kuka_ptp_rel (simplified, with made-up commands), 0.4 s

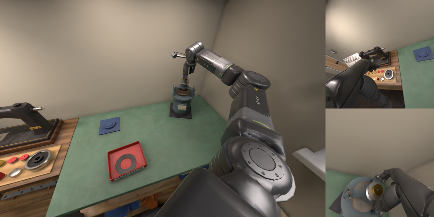R joints 94 78 -81 69 -118 73 -139, 471 -679 301, 0 0 -100, 65 -76 0, 60, tips 15 9 124, 23 84 125, 6 85 125, -10 41 66, -21 39 60. L joints 111 37 -85 95 -104 86 -123, 531 146 418, 0 0 -100, -100 0 0, 96, tips 15 12 123, 21 -106 124, 4 -106 125, -13 -107 122, -28 -104 102. Torso joints 349. Base. Head -44 40. Camera 57 -61 650, 54 -53 -65, -69 -72 1

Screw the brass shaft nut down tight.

R: PTP_REL {A1 -0.03, A2 1.23, A3 0.09, A4 2.82, A5 -0.25, A6 0.84, A7 1.42}
R: GRIP(60.2)
